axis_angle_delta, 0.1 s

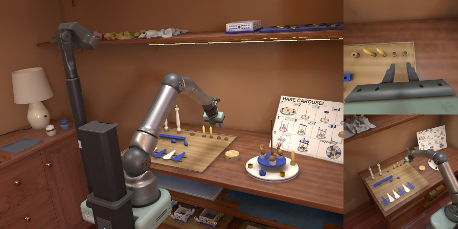R 770 -21 897, 54 3 -84, 5 -100 0, 32. Camera -850 -786 1594, 79 53 -32, 52 -85 -10

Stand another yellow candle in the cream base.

position: 2.4 4.4 -0.7; rotation: 0.09 -0.70 0.71 1.3
